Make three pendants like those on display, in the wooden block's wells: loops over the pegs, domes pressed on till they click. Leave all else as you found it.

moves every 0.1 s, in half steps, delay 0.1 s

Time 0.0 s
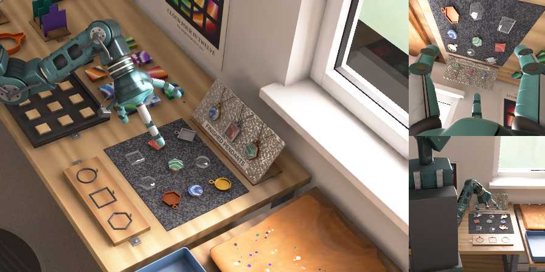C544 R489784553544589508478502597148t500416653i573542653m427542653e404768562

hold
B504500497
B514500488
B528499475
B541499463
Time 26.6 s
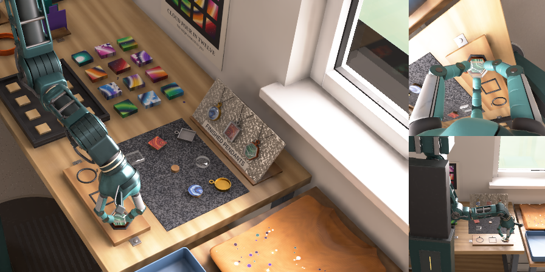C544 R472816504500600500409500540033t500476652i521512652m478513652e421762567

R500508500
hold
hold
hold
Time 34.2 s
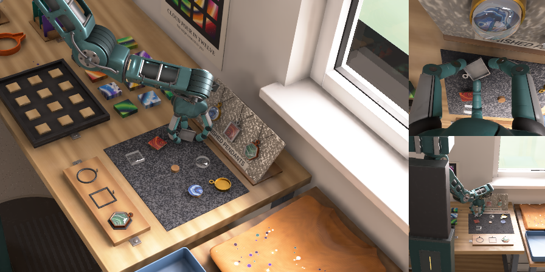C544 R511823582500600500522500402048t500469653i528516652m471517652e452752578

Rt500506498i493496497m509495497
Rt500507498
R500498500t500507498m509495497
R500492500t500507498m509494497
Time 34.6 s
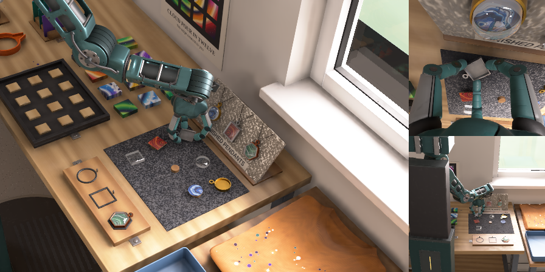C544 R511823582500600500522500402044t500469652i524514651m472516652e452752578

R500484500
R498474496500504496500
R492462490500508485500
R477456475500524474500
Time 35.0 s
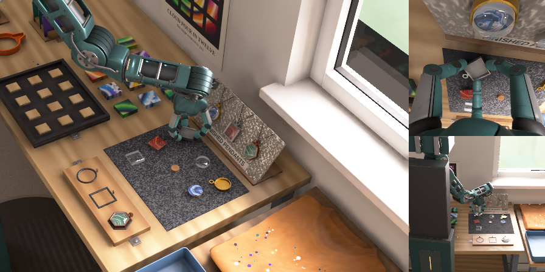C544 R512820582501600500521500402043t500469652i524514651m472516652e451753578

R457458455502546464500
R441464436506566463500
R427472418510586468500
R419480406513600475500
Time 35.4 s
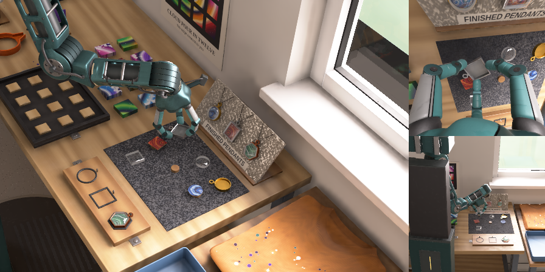C544 R504812574523597498492500400043t500469652i524514651m472516652e428762580

R415490401515606485500
R416496399518606490500
R417500396518606492500
R417502396519608494500
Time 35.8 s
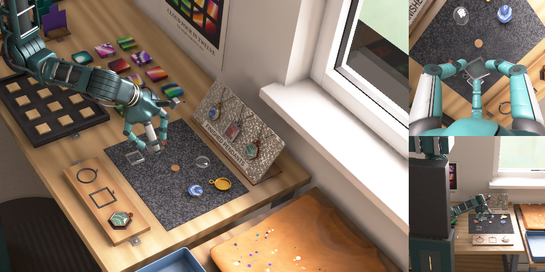C544 R485809551530594487422516439043t500469652i524514651m472516652e403765591

R418506398522608501500i495497498m508494497
R421514399525604509500m508494497
R430524406529594518500m508493497
R443530422530578524500m508493497
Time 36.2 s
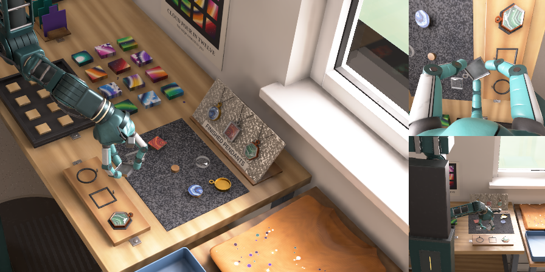C544 R470810533519597485402520501043t500469652i524514651m472516652e402765594

R464528450525552524500m508493498
R482522473518528516500m508493498
R494512490508510510500m508493497
Rm508493497
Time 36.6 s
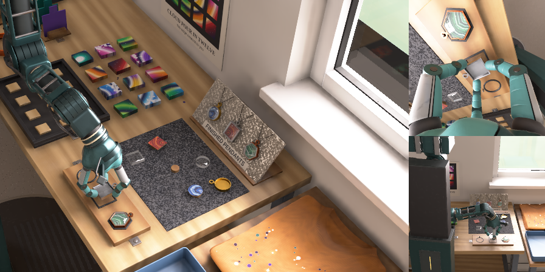C544 R461815522502600499409502542043t500469652i524514651m472516652e409765585

Ri496496499m508493497
Ri496496499m508493497
Ri496496499m508493497
R497504499500502500500i495496498m508493497
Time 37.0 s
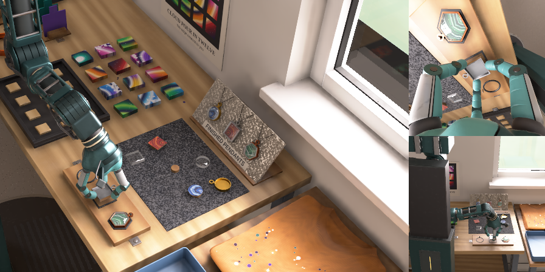C544 R461816522500600500410500543043t500469652i524514651m473516652e409765584

R497508499i495496498m508493497
R498512501500502500500i495496498m508492497
R498512501i496496498m508492497
R500510500i496496498m508492497
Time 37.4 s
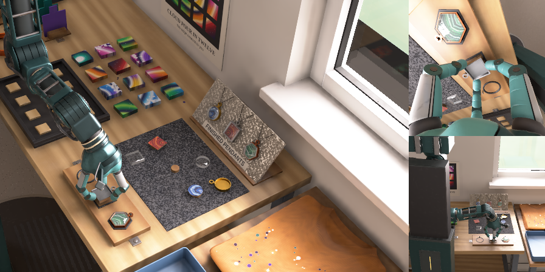C544 R461817522500600500410500544043t500469652i524514651m473516652e409765585

R500506500i496496498m508492497
Ri496496498m508492497
R500502500i496496498m508492497
Ri496496498m508492497
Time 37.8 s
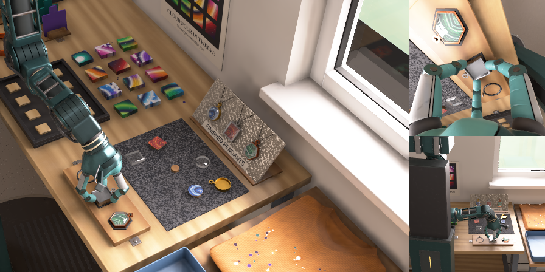C544 R461819522500600500410500544043t500469652i524514651m473516652e409765585

Ri496496498m508492497
Rt500505499i497498499m505495498
R500500500t500501500i499499500m501499500
R500502500t500499500i501500500m499500500
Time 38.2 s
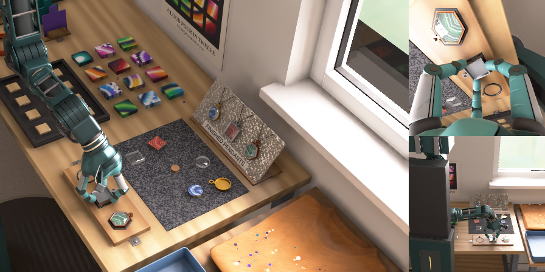C544 R461819522500600500410500544044t500469652i524514651m472516652e409765585

Rt500499500i501501500m499501500
R500498500t500498500i502501500m498501500
R500488500t500497500i503502500m497502500
R500478500t500496500i505503500m497502500
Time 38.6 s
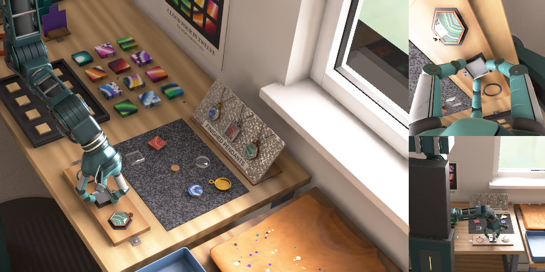C544 R461819522500600500410500544047t500467652i525514651m471517652e409765585

R500472500i506503501
R500472500t500498500i505503501
hold
Rt500499500
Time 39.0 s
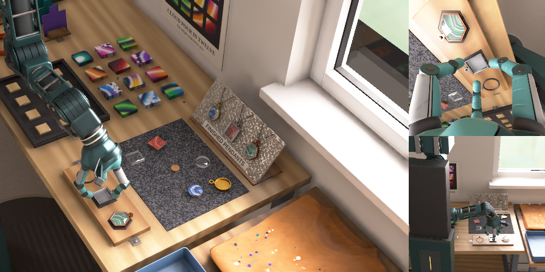C544 R461813522500600500410500544056t500464652i531518652m468518652e409765585

hold
R500500500
R501498502499500498500t500499500i501501500m499501500
R505490511492498492500
R513484527483492485500
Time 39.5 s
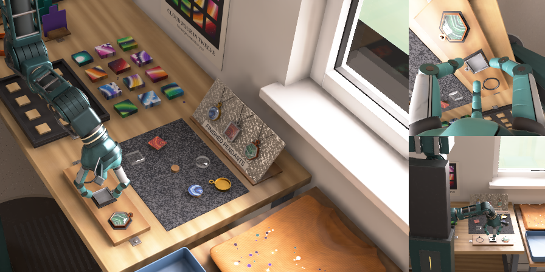C544 R461813522502600498410503544058t500462652i532519652m468519653e408765586

R532480560475484478500
R549482592475474471500
R565488614482466473500
R574496625491462478500
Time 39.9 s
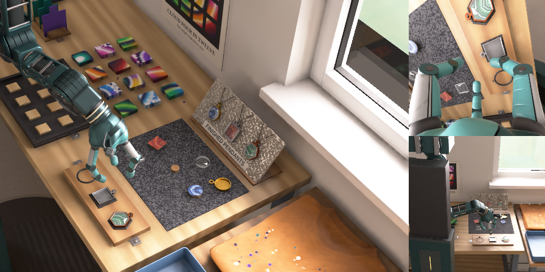C544 R471809539521597484406524526059t500462652i532519652m467519653e396764599

R579500627500460485500
R579504625505460491500
R571506613507464495500
R559510594503472497500
